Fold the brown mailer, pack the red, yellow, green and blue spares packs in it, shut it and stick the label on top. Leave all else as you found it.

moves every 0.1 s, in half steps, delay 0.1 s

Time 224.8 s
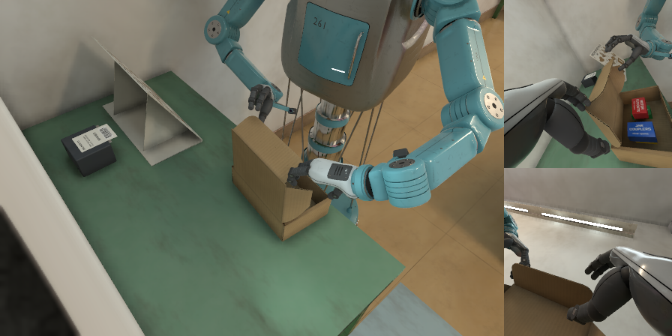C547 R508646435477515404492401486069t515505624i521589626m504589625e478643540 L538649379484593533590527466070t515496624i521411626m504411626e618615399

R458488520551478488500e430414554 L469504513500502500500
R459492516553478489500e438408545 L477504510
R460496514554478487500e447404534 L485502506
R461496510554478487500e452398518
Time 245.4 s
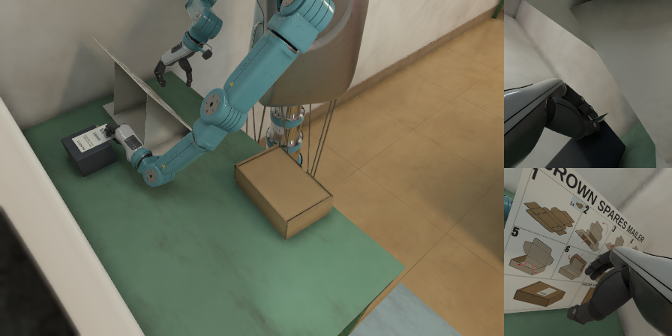C547 R444669501495600499400495494065t515507625i521587625m504587626e460630575 L399690461427543553531590469001t516462625i521445627m504446626e488642433

Lt500496498i500507498m500502498
Lt501493497i500510498m500504497
Lm500505498
hold
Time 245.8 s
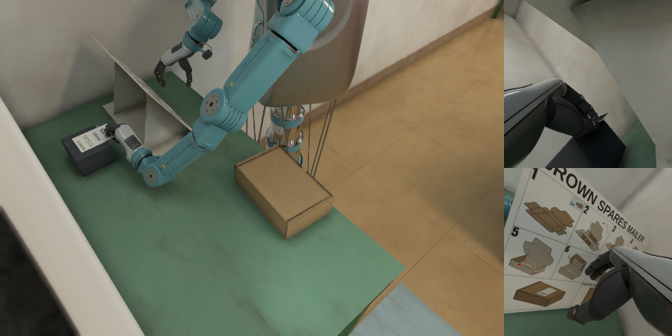C547 R444669501495600499400495494065t515507625i521587625m504587626e460630575 L399690461427543553530590469000t515460624i522446626m504446626e488642433

hold
hold
hold
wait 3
L500502500
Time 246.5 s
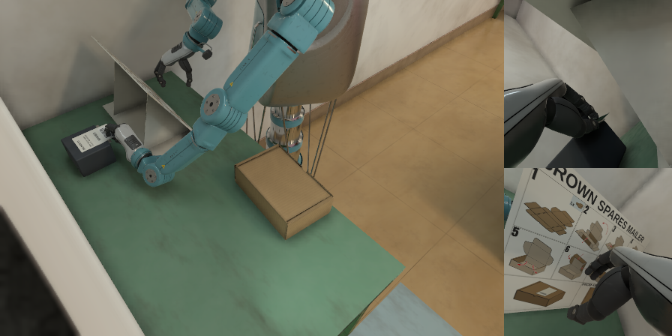C547 R444669501495600499400495494065t515507625i521587625m504587626e460630575 L399690461427543553530590469000t515460624i522447626m504447625e488642433

L500496500
L500486500
L500480498502500502500
L500476496504500506500
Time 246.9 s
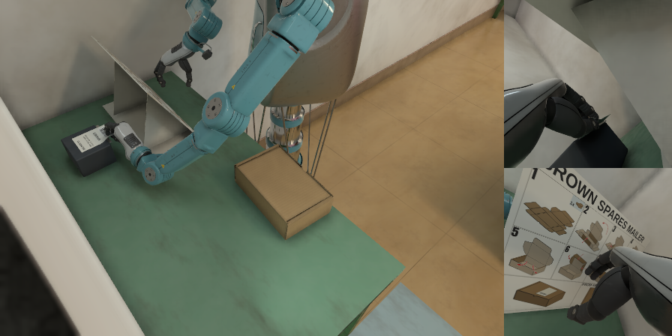C547 R444669501495600499400495494065t515507625i521587625m504587626e460630575 L398688461427543553531590469000t515460624i522449626m504448625e489642429

L498476494506500506500
L496474494506500506500
L493470492509500507500t502493497m500501499
L493466490511500509500
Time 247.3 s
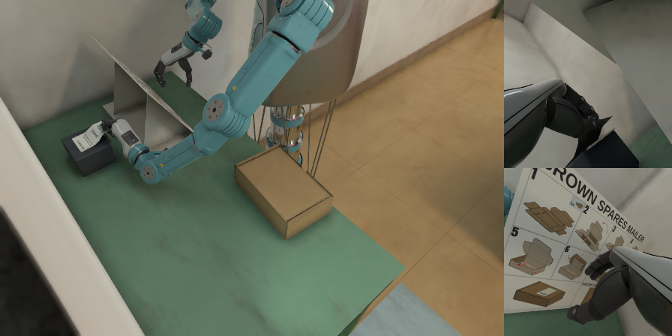C547 R444669501495600499400495494065t515507625i521587625m504587626e460630575 L398682461425538555527592473000t515460624i522449626m504448625e490641426

L491466491511500509500
L492464495511500509500
L494460494511500509500
L498456496513500511500
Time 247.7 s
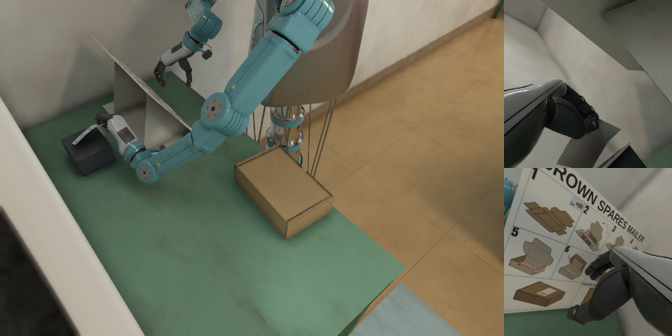C547 R444669501495600499400495494065t515507625i521587625m504587626e460630575 L396675459423528557521596481000t516460624i522449625m504447625e489640426

L506454504513500511500
L511456509511500509500
L515456511506500506500
L515460513
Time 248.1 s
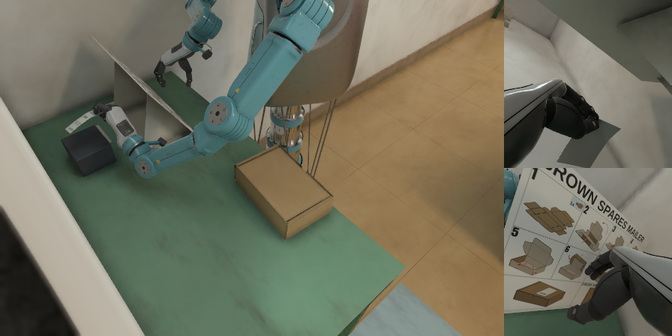C547 R444669501495600499400495494065t515507625i521587625m504587626e460630575 L397665460421518559514598488000t516460624i522449625m504447625e492639422

L511474507
hold
hold
hold
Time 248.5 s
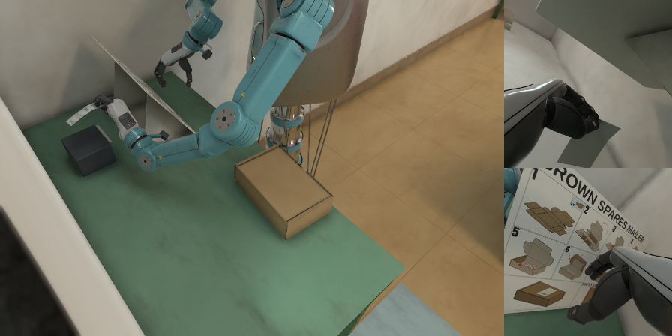C547 R444669501495600499400495494065t515507625i521587625m504587626e460630575 L399660461421518559514598489000t516460624i522449625m504447625e496639416

L506494476495496492500e516482465
L513486449489492483500
L521478424480488471500
L528472416475486462500
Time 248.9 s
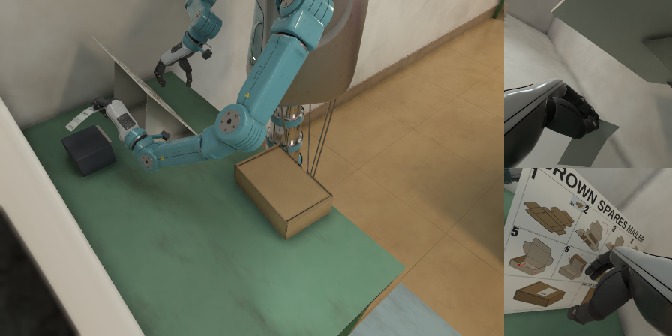C547 R444669501495600499400495494065t515507625i521587625m504587626e460630575 L400659454421528555523596484000t516460624i522449625m504447625e499635409

L533468422471484456500
L536466437471486452500
L537468459470490448500
L537470479472492448500
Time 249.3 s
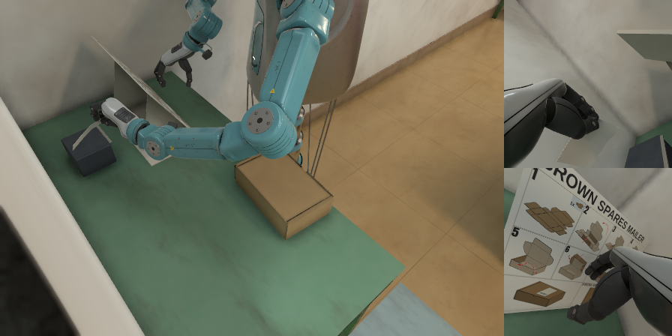C547 R444669501495600499400495494065t515507625i521587625m504587626e460630575 L407654438431562537554578470000t516460624i522449625m504447625e514620390

L536472500472494448500
L537474516474496448500
L536478528477498449500
L532482534479498453500
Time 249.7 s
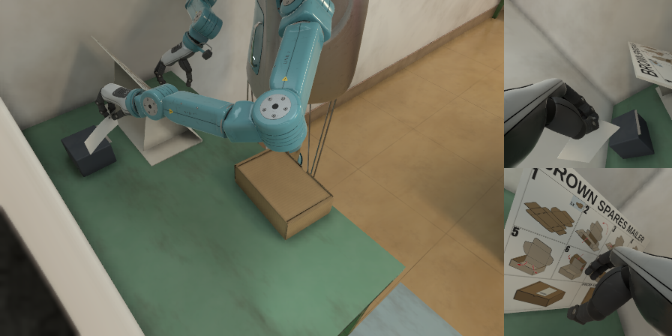C547 R444669501495600499400495494065t515507625i521587625m504587626e460630575 L416649438458589520579546460000t516460624i522449625m504447625e518608384

L526486534483500461500
L520488529488500471500
L511494515493500484500
hold
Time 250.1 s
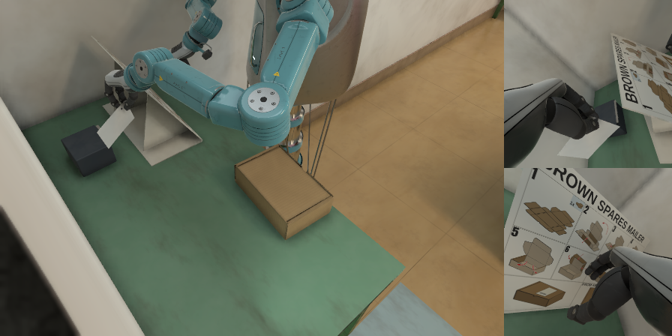C547 R444669501495600499400495494065t515507625i521587625m504587626e460630575 L422646444482598509588520457000t516460624i522449625m504447625e511606386

hold
hold
hold
B498502501
B491507504
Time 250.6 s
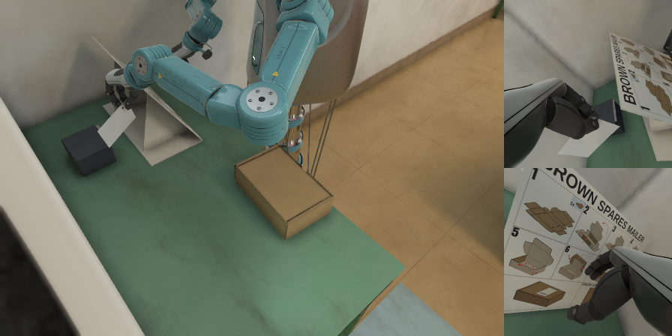C547 R444669501495600499400495494065t515507625i521587625m504587626e460630575 L422646444482598508588519457000t516460624i522449625m504447625e510606386

B482514507
L506498498500500500500 B473521511
B466527515
B459532517
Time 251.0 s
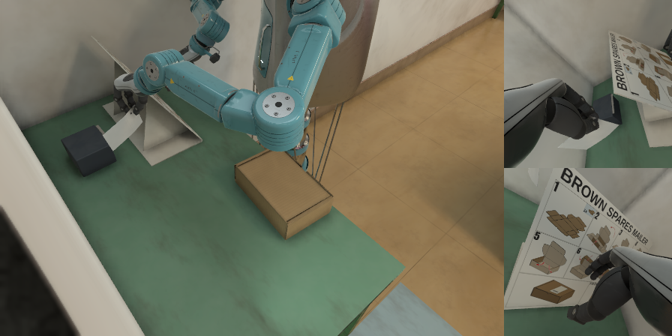C547 R452669495495600499400495492065t515507625i521587625m504587626e467630569 L431646437483598508589519458000t516460624i522449625m504447625e520606381

B454536519
B451538520
B450539521
B451539521
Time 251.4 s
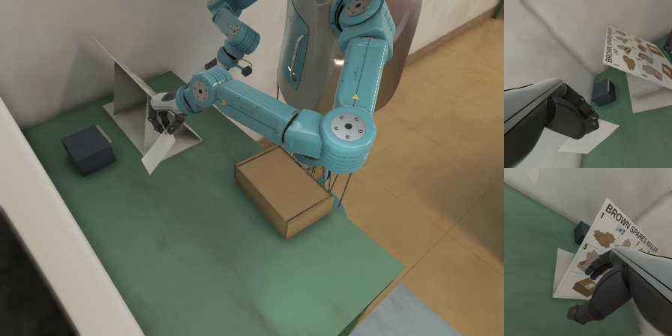C547 R475669476495600499401495486065t515507625i521587625m504587626e485630551 L458646418482598507591519464000t516460624i522449625m504447625e550606367

B453537520
B457533518
B462529516
B469524513
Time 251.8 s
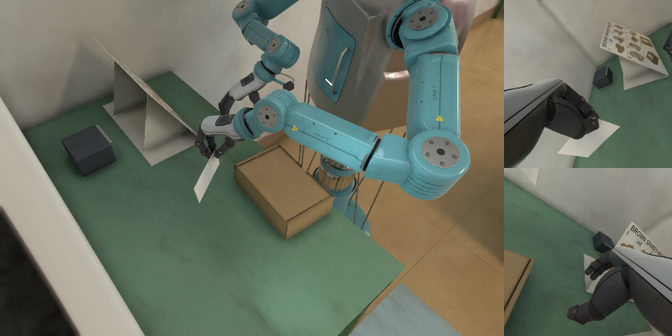C547 R501669458495600499402494480065t515507625i521587625m504587626e506630534 L487646399482598506593519469000t516460624i522449625m504447625e582606354

B478518509
B487511505
hold
hold
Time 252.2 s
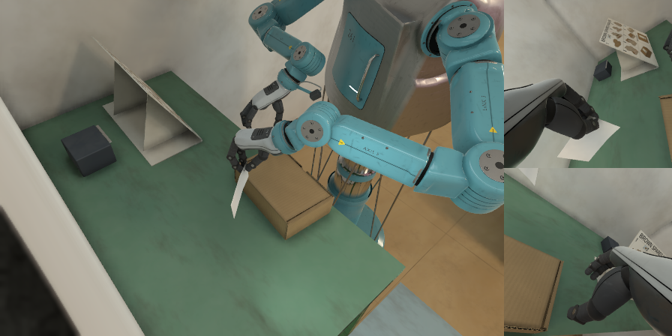C547 R514669450494600499403494477065t515507625i521587625m504587626e517630526 L502646390481598505594519472000t516460624i522449625m504447625e598606348

hold
hold
hold
hold
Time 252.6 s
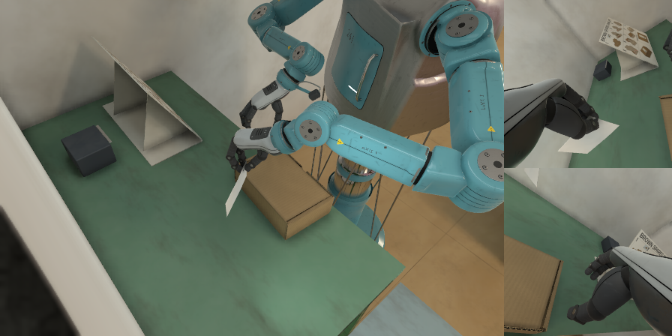C547 R513669451495600498403495477065t515507625i521587625m504587626e517630526 L502646391482598505594519472000t516460624i522449625m504447625e598606348

Lt503493498i499506498m500502500
hold
hold
hold
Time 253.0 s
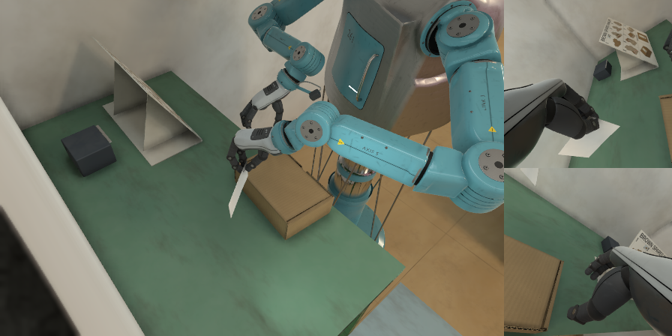C547 R513669451495600498403495477065t515507625i521587625m504587626e517630526 L502646391482598505594519472000t516460624i522450626m504447625e598606348

hold
E511502
E536505
E568510
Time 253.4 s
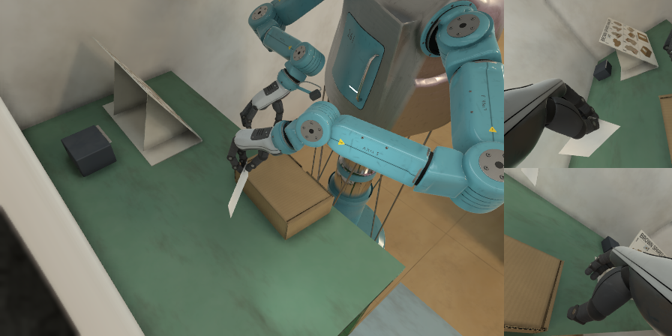C547 R514669451495600498403495477065t515507625i521587625m504587626e517630526 L502646391482598505594519472000t516461624i522450626m504448626e598606348

E595513
E607515
E599514
E572510
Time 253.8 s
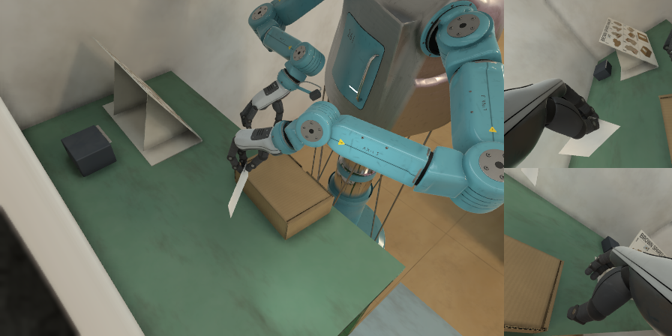C547 R514669450495600498403495477065t515507625i521587625m504587626e517630526 L502646391482598505594519472000t516461624i522450626m504448626e598606348

hold
hold
hold
hold
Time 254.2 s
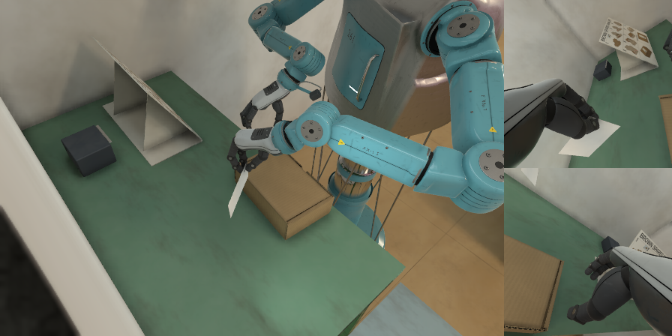C547 R514669450495600498403495477065t515507625i521587625m504587626e517630526 L502646391482598505594519472000t516461624i522450626m504448626e598606348

hold
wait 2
R499476486500488500500t500505500i500494500m500494500 L512500511502500510500
R495448472501472498500t500511500i500488500m500489500 L525500520507502519500
R494426458500458497500t500511500i500488500m500488500 L536502526510502528500
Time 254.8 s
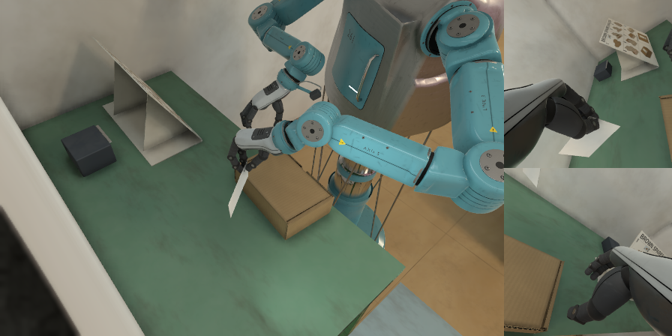C547 R513667450495600498404495474062t515508625i521585625m504586626e516629526 L502646391479598506594522472000t516461624i522450626m504448626e599606348

R493420454500448497500t500510500i500488500m500487499 L539504531511504530500
R490428457500446497500t500510500i500495500m500494500e472444499 L541504535512504532500
R489442464501450498500t500508500i500495500m500494500 L541504535514506533500
R491456471500454497500t500504500i500496500 L539506534512506532500
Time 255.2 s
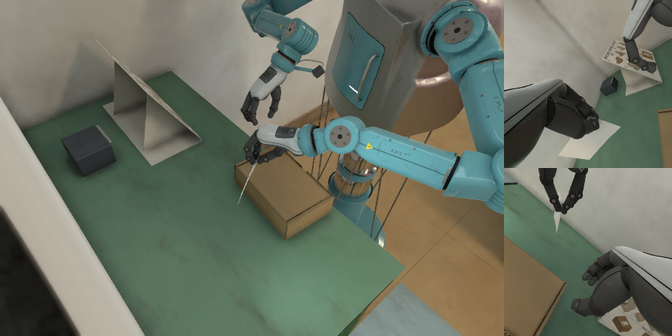C547 R512652440497600498418496442035t515521625i521571625m504571625e511619524 L510646398459590514586543473000t516461624i522450626m504448626e612605347

R491470476500458497500i500498500m500498500 L536506532512506529500
R492482482500462497500t501507498i500495499m500496499 L532508530510506528500
R490486484498464499500t500501500i500499500m500499500 L532510530509506526500
R489494485501456498500 L538512533511508530500
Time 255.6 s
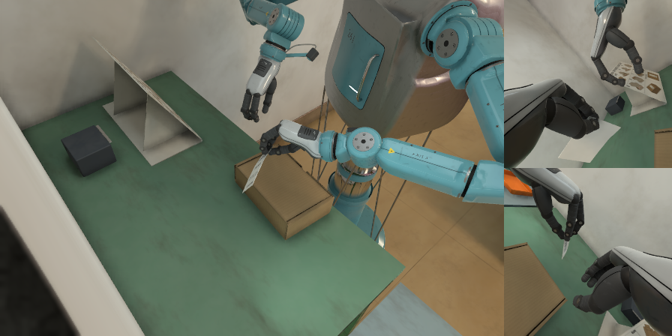C547 R510645435500600498440498420025t515527624i521567625m504567625e508613526 L517647405442578524573563474000t516461624i522450626m504448626e623612350

R488502487501448498500m500501500 L545516537514508536500
R485514493500442497500 L549526538514510539500e592622635
R484530497500440497500 L550534543516514540500
R480550504501440498500 L549546548512520537500
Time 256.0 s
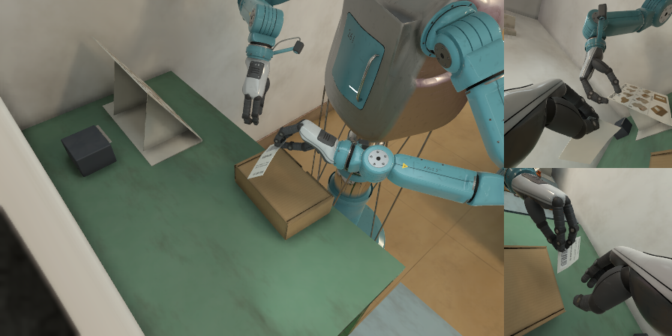C547 R508645432502600499473499404025t515526625i521567625m504567625e507611528 L525649413426558534553581477000t516461624i522450626m504448626e641635370

R481566510501438498500 L543556548512524535500
R481580515503440497500 L529564536506528524500
R481588518501444498500 L512568523498530509500
R484582518501454498500 L498558509494526498500
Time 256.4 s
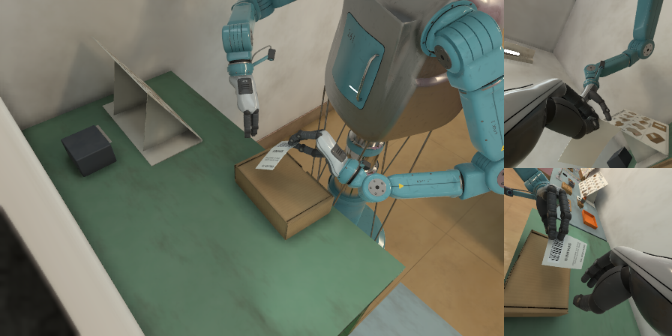C547 R504658434504600501516501401025t515526625i521567625m504567625e508615527 L534659423422537550529593477000t516461624i522450626m504448626e645648392

R490568518500464500500 L493544502494520492500
R494544513500478500500 L494526498494512492500
hold
L498502499
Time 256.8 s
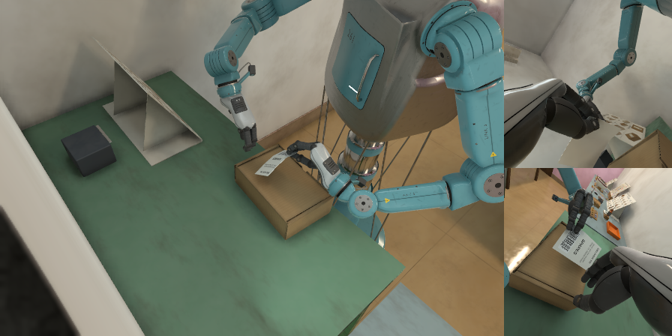C547 R502672438505600503541500409025t515526625i521567625m504567625e511620524 L534669424431541560528591469000t516461624i522450626m504448626e638649386

R500500500
hold
R501502498 L500502500
R506504490 L505510497502502501500
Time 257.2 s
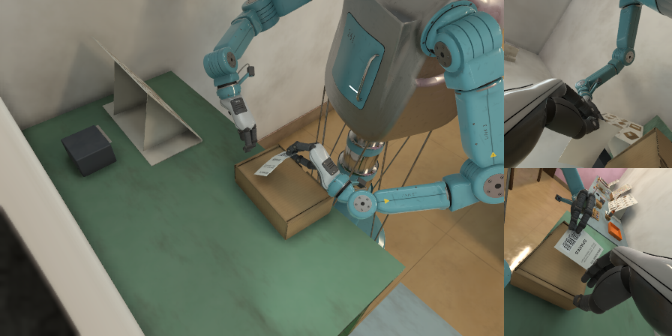C547 R502673438505600503542501409025t515526625i521567625m504567625e511620523 L534670424432542560528591468000t516461624i522450626m504448626e638649386

R513510479 L508520494
R519514472 L505526494503500505500
R521514470 L504528495505500507500
R518512476 L505528497506500505500
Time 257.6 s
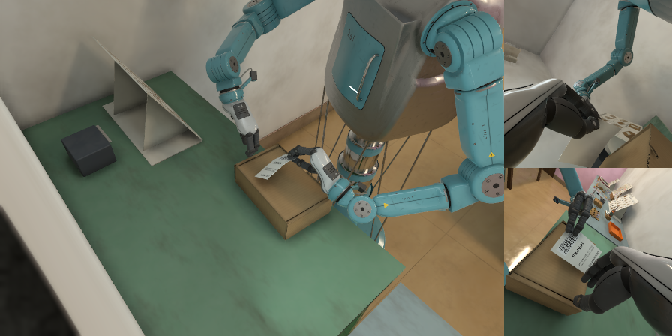C547 R504675434504600503542501409025t515526625i521567625m504567625e513621520 L535673423431540561526592470000t516461624i522450626m504448626e637650387

R513508482 L507528495505500504500
R506504490 L509528492503500505500
L511526491503502505500
L509522492505502504500
